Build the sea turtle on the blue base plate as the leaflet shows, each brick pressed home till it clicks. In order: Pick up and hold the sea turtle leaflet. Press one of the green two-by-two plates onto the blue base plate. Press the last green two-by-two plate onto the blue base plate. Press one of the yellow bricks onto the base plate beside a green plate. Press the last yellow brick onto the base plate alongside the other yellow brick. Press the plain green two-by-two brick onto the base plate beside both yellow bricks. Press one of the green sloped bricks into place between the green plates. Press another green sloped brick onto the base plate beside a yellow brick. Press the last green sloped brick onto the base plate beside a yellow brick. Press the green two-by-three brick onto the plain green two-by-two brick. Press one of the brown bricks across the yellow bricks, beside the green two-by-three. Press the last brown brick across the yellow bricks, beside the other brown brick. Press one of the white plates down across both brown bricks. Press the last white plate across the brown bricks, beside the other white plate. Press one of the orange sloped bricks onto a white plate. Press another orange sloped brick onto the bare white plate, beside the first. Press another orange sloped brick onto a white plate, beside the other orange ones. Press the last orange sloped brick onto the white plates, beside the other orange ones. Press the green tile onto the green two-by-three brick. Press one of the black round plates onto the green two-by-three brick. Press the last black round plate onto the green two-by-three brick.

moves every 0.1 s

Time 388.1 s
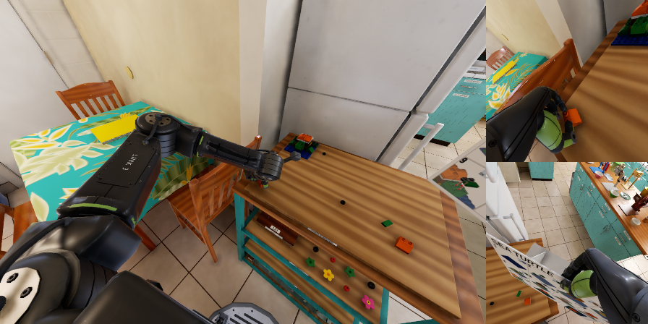C541 R658518283465591522593532517000t514540624i519553626m503554626r487552621l473552609e618518223 L515624360513599506540501408010t517471606i518435607m507457569r490460561l479460555e446552335 E524541

L498501499m500500497r500500497l500500498
Lm500500497r500499497l500500498
hold
Li501506499m500500497r500499498l500499498
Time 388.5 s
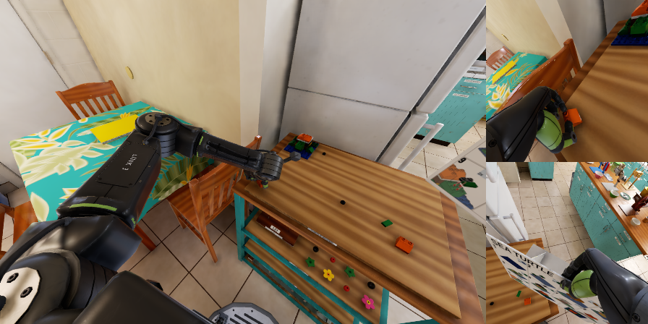C541 R658518283465591522593532517000t514540624i519553626m503554626r487552621l473552609e618518223 L515624360513599506540501408010t518471606i518435607m507457566r490459558l479460553e445552335 E524541

hold
hold
L499488500m500499499r499499499l500499499
L499475500
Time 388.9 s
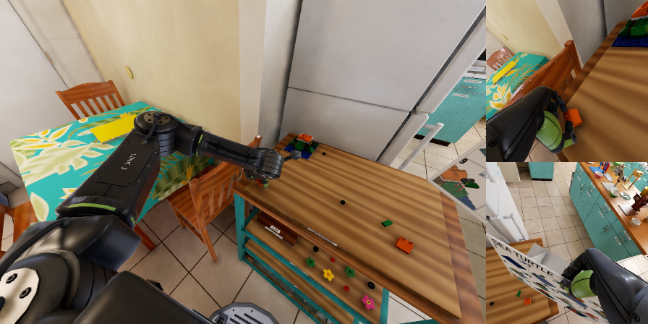C541 R658518283465591522593532517000t514540624i519553626m503554626r487552621l473552609e618518222 L515620360513599506540501408010t518471606i518435608m507456563r490459557l478458551e445552335 E524541

L498460500e495477498
L498455499m500499499r500498499
L498459499
L498470499
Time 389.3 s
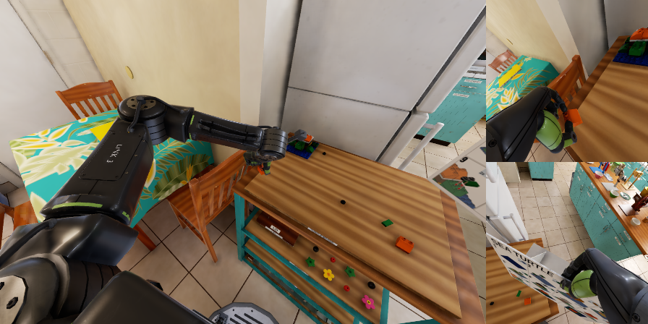C541 R658518283465591522593532517000t514540624i519553626m503554626r487552621l473552609e618518223 L515603360513599506540501408011t518471606i518435609m507455562r490457556l478458551e443542334 E524541

L499483500
L499494500
hold
L499499499500501499500
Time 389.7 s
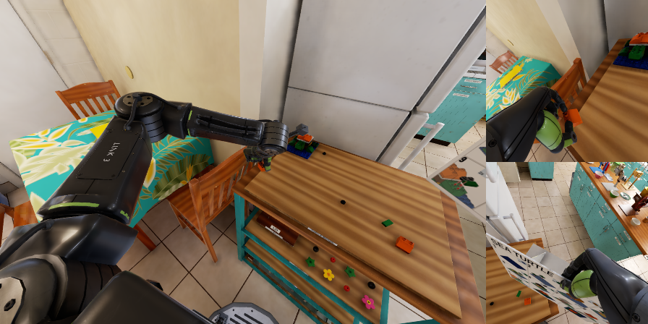C541 R658518283465591522593532517000t514540624i519553626m503554626r487552621l473552609e618518223 L515601360513599506540500408011t518471606i518435609m507455562r490457556l478458551e442540334 E524541

hold
L498499499500500500500
hold
B500500499
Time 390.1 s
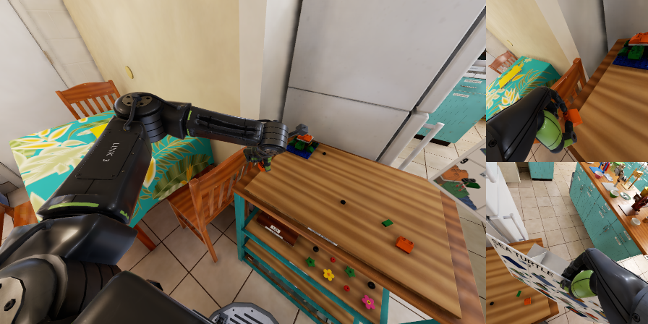C541 R658518283465591522593532517000t514540624i519553626m503554626r487552621l473552609e618518223 L515601360513599506539500408011t518471606i518435609m507455562r490457556l478458551e442540334 E524541

B501501494
B503502484
B505503472
B507504462
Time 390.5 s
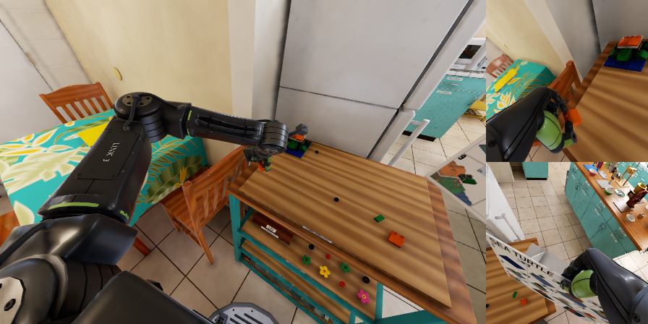C541 R658518283465591522593532517000t514540624i519553626m503554626r487553622l473552609e618518224 L515601360513599506539500408011t518471606i518435609m507455562r490457556l478458551e441541333 E524541

B509505452
B510506443
B511506435
B512507429
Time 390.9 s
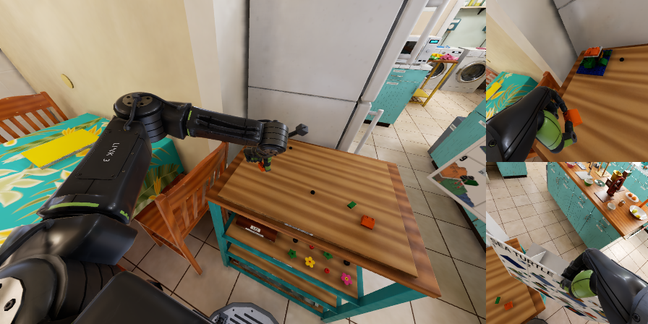C541 R658518283465591522593532517000t514540624i519553626m503554626r487552622l473552609e618518223 L515601360513599506539500408011t518471606i518435609m507455562r490457556l478458551e442541334 E524541

B513507425
B514507422
B514507422
L499499500 B514508423
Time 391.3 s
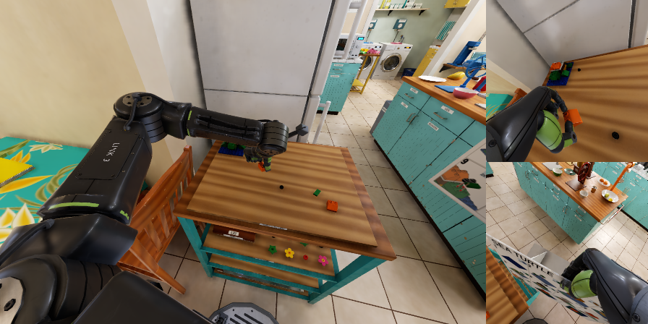C541 R658518283465591522593532517000t514540624i519553626m503554626r487552621l473552609e618518225 L515601360513599506539500408011t518471606i518435609m507455562r490457556l478458551e439540331 E524541

B514508426
B513507429
B511506436
B510505443
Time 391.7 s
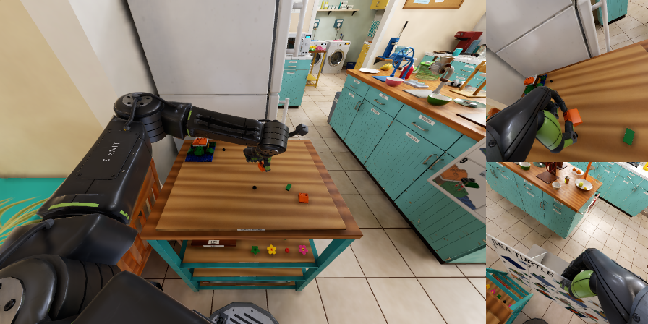C541 R658518283465591522593532517000t514540624i519553626m503554626r487552621l473552609e618518224 L515601360513599506540500408011t518471606i518435609m507455562r490457556l478458551e440540332 E524541

B508505452
B507504461
B505503472
B503502484
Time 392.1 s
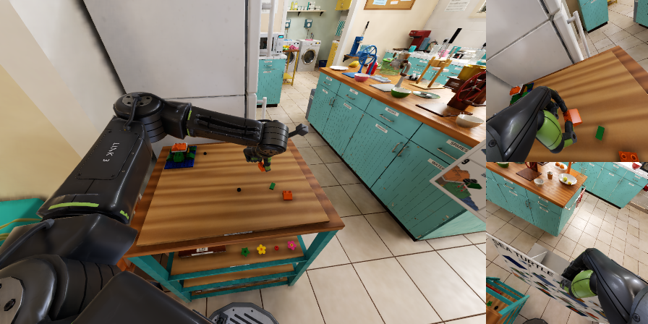C541 R658518283465591522593532517000t514540624i519553626m503554625r487552621l473552609e618518223 L515601360513599506539500408011t518471606i518435609m507455562r490457556l478458551e442540333 E524541

hold
hold
hold
hold
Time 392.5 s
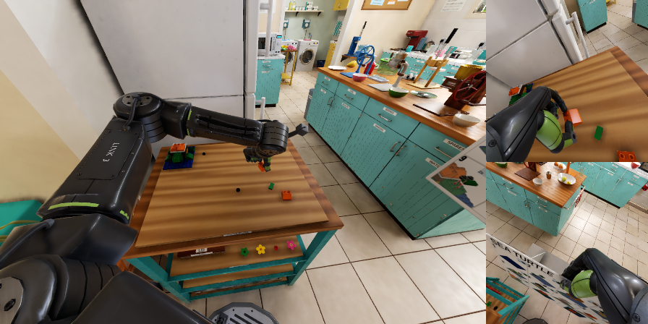C541 R658518283465591522593532517000t514540624i519553626m503554626r487552621l473552609e618518223 L515601360513599506539500408011t518471606i518435609m507455562r490457556l478458551e442540334 E524541

hold
L490499504500499500500
L481499508500496500500
L471498512500490500500
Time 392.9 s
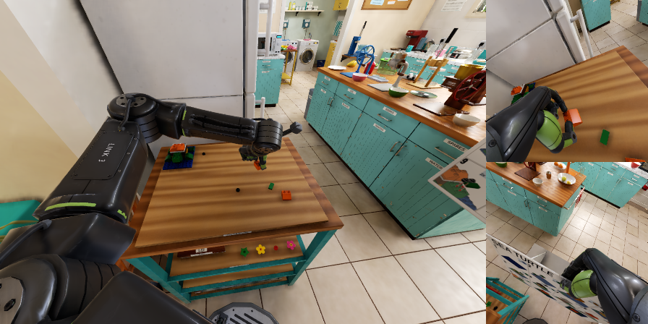C541 R658518283465591522593532517000t514540624i519553626m503554626r487552621l473552609e618518223 L511601362513599506542500409011t518471606i518435609m507455562r490457556l478458551e439541333 E524541

L464498515500485499500
L458498519500483499500t500497499i501506497e478500496
L454499521500482500500e477499495
L452498522500482500500e476501494
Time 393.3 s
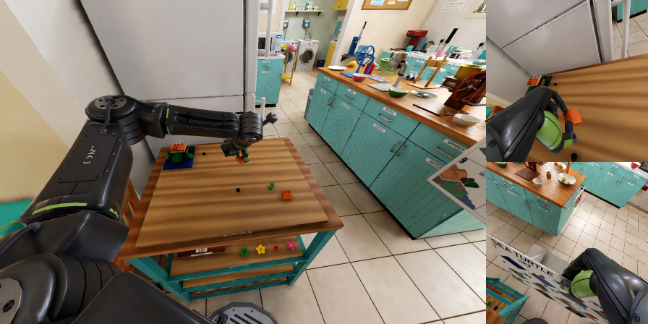C541 R658518283465591522593532517000t514540624i519553626m503554626r487552621l473552609e618518223 L492600371511599510565500424011t518472607i518436608m507455562r490457556l478458551e430541332 E524541

L452498522500482500500e478503494
L452498522500482500500e480503494
L452499522500483500500e482502494
L452499522500483501500
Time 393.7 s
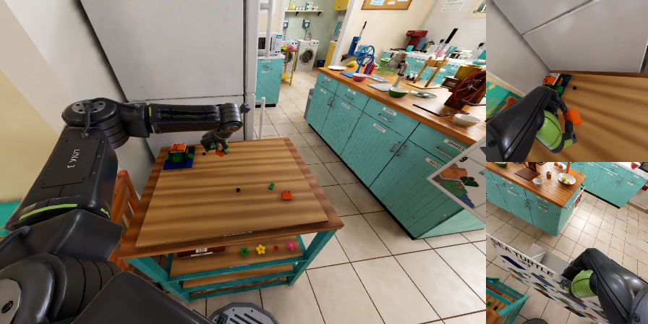C541 R658518283465591522593532517000t514540624i519553626m503554626r487552621l473552609e618518223 L472600381509599512583500444011t518472607i518436608m507455562r490457556l478458551e420542329 E524541

L453498522500482501500
L453498522500482500500
L452499522501482500500
L452499521501482500500e494500497
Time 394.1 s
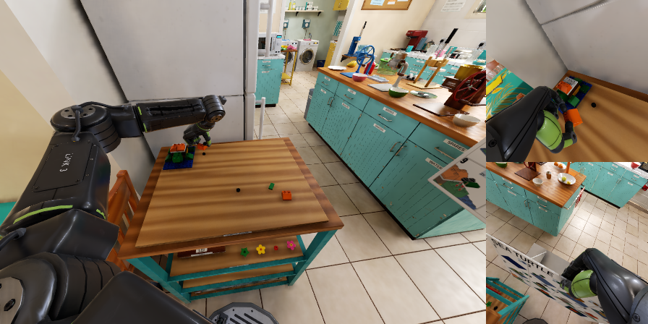C541 R658518283465591522593532517000t514540624i519553626m503554626r487552621l473552609e618518223 L454600390505599514594500465011t518472607i518436608m507455562r490457556l478458551e415544327 E524541

L452498521500482500500
L453497522500483500500
L454499522500483500500
L456499521501482500500
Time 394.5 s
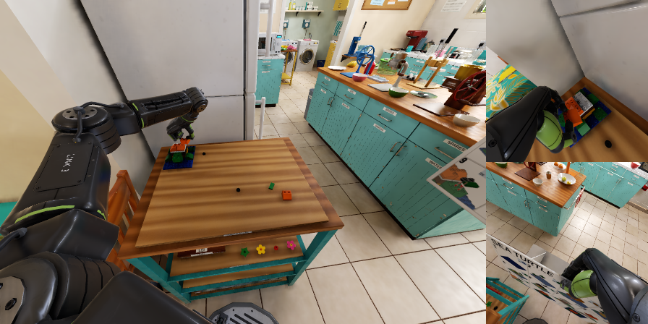C541 R658518283465591522593532517000t514540624i519553626m503554626r487552621l473552609e618518223 L431599401502599514600499494011t518472607i518436608m507455562r490457556l478458551e415545327 E524541

L460499519501483500500
L467500515500487500500
L475501511500491501500
L484505506501495501500
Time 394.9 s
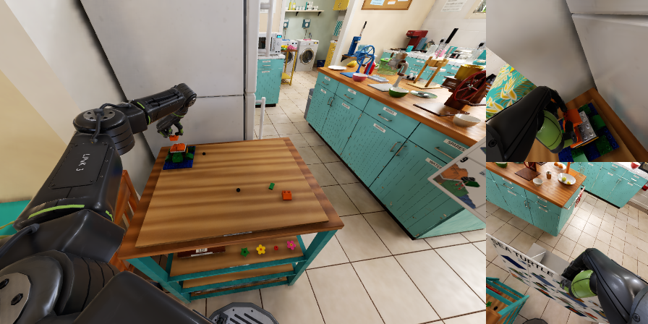C541 R658518283465591522593531517000t514540624i519553626m503554626r487552621l473552609e618518222 L418600407499599514599500512011t518472607i518436608m507455562r490457556l478458551e421547330 E524541

L491507503
hold
L499501499
hold
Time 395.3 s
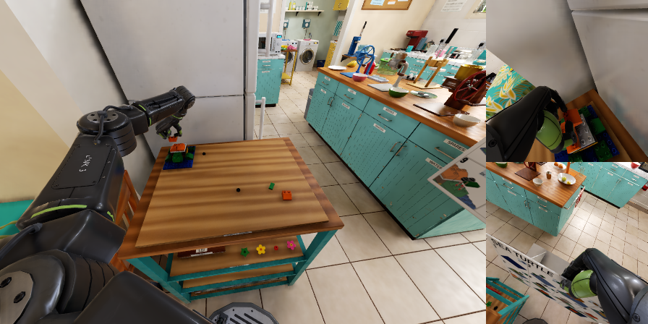C541 R658518283465591522593532517000t514540624i519553626m503554626r487552621l473552609e618518222 L417602408498599515599500512011t518472607i518436608m507455562r490457556l478458551e421549330 E524541

hold
hold
hold
hold
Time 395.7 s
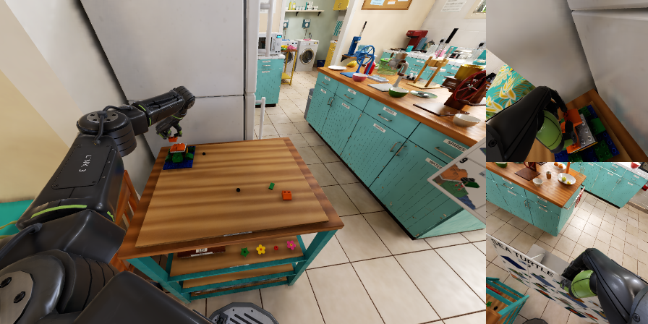C541 R658518283465591522593532517000t514540624i519553626m503554626r487552621l473552609e618518223 L417602408498599515599500512011t518472607i518436608m507455562r490457556l478458551e421549330 E524541

L500499498
hold
hold
hold
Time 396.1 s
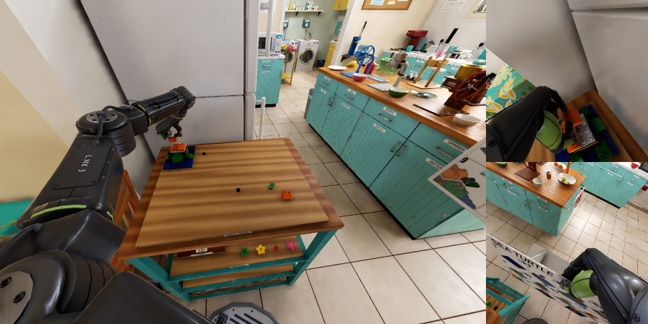C541 R658518283465591522593532517000t514540624i519553626m503554626r487552621l473552609e618518223 L417602408498599515599500512011t518472607i518436608m507455562r490457556l478458551e421549330 E524541

L499501501
L499505503501500499500
L499510502
L499513500e503504501
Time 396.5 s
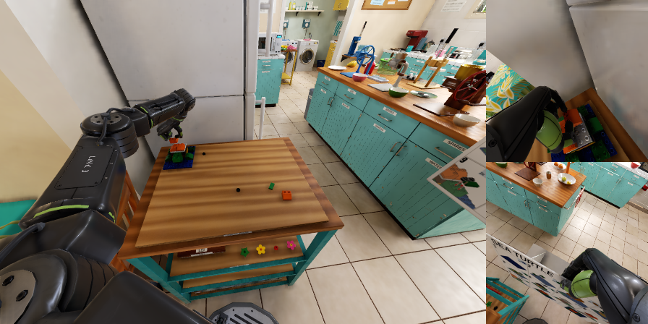C541 R658518283465591522593532517000t514540624i519553626m503554626r487552621l473552609e618518223 L417604409499599516599499512011t518472607i518436608m507455562r490457556l478458551e422550330 E524541

L499511499e503502501
L499506499
L499503498
L499501498
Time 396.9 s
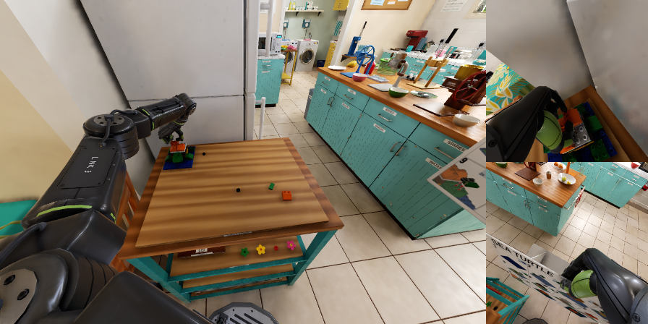C541 R658518283465591522593532517000t514540624i519553626m503554626r487552621l473552609e619518222 L417608409499599516599499512011t518472607i518436608m507455562r490457556l478458551e422551330 E524541

L499500498
hold
L499500499
Lt500495498i501505498
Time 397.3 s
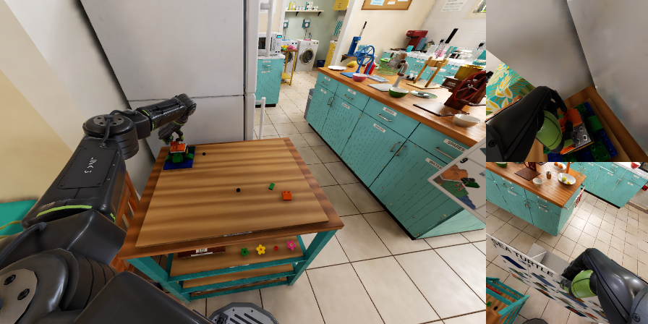C541 R658518283465591522593532517000t514540624i519553626m503554626r487552621l473552609e619518222 L417609409499599516599499512011t518472607i518436608m507455562r490457556l478458551e422551330 E524541

L500500499
L500501499
hold
hold
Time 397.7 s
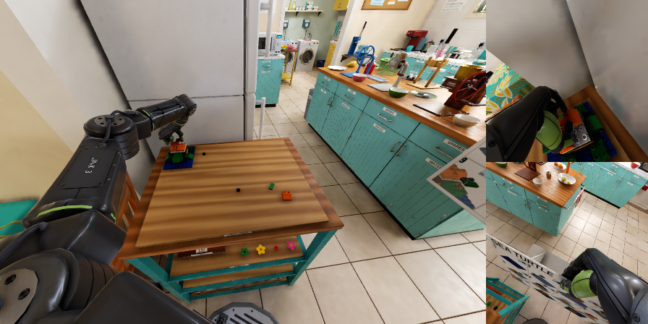C541 R658518283465591522593532517000t514540624i519553626m503554626r487552621l473552609e619518222 L417609409499599516599499512011t518472607i518436608m507455562r490457556l478458551e422551330 E524541

hold
hold
L499501499t500492496i501508496m500500501r500501501l500501501
L499504499t501487494i502513493
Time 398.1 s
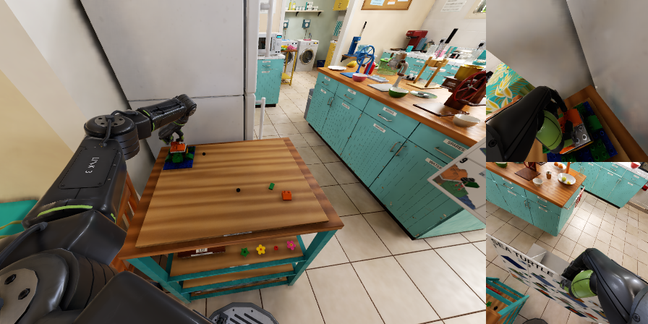C541 R658518283465591522593532517000t514540624i519553626m503554626r487552621l473552609e618518223 L417609409499599516599499512011t518471607i518436608m507455563r490457556l478458551e422552331 E524541

L499507499t501486494i502514493
L499509499r500499500l501500500
L499511500r500499499
L499511500t501486493m500500499l500499499
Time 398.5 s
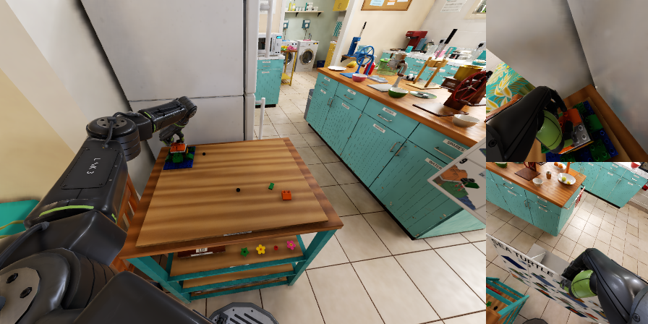C541 R658518283465591522593532517000t514540624i519553626m503554626r487552621l473552609e618518223 L417611409499599516599499513011t518472607i518436607m507455563r490457557l478459552e422553331 E524541

L499513500
L499515500
L499516500
hold
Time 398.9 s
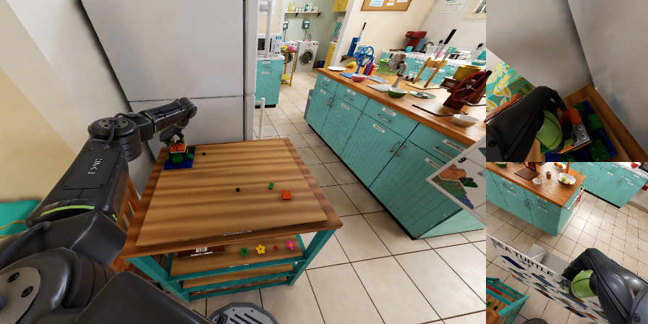C541 R658518283465591522593532517000t514540624i519553626m503554626r487552621l473552609e618518224 L416611410499599517599499513011t518471605i518435606m507455562r490457556l478458551e422553332 E524541

hold
hold
L498507500t500490497i502511497
L498499500t500497499i501504499
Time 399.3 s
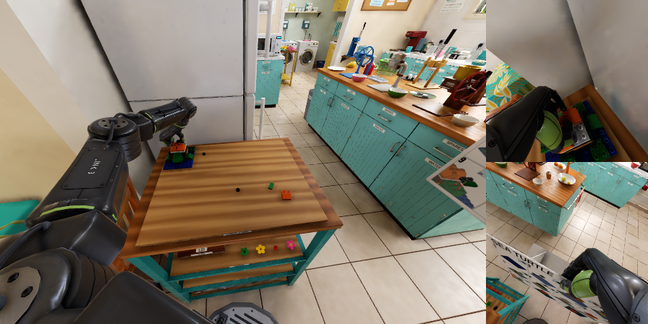C541 R658518283465591522593532517000t514540624i519553626m503554626r487552621l473552609e618518224 L417611410499599516599499512011t518471606i518435607m507455562r490457556l478458551e422553332 E524541

L499494500t500501500i500499500
L499488500t500502500
L499478498
L500475497i500499500m500501503r500501502l500501501
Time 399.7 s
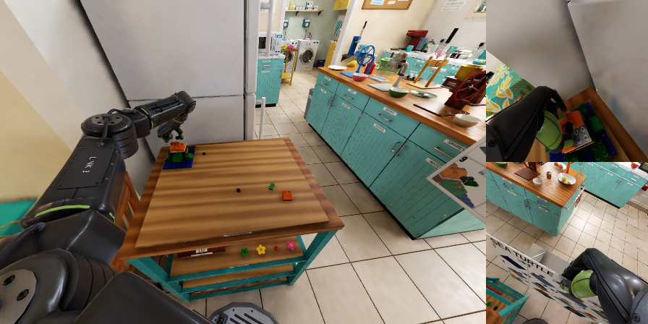C541 R658518282465591522593532517000t514540624i519553626m503554626r487552621l473552609e619518222 L417605409499599516599499512013t518473606i518434606m507455562r490457556l478458551e422551330 E524541

L507483494500502500500m500501506r500503504l501502505
L514494492500504501500t499501500i499499501r500501505l501501503
L515500491500510501500t499501501i499499501m500500506r500501503l501501505
L515501491499516500500m500500506r500500502l500500503
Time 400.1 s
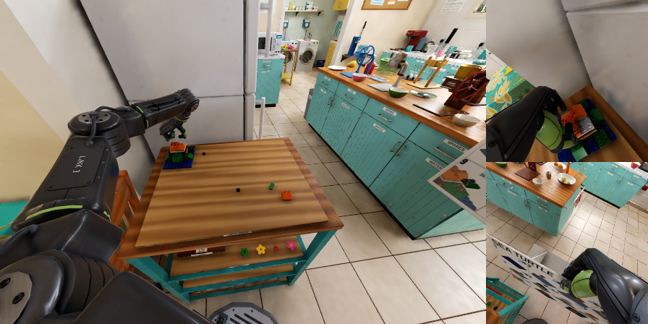C541 R658518283465591522593532517000t514540624i519553626m503554626r487552621l473552609e618518222 L422603406500599516600500501014t517474606i517433607m507456570r490459561l478460556e418548329 E524541

L516500490499519500500r500500502e482495491
L519500489499519500500i500499500r500500502l500500502e485496492
L522500487499519500500m500500501r500500502e487498493
L523501487499519500500r500500502e488499493
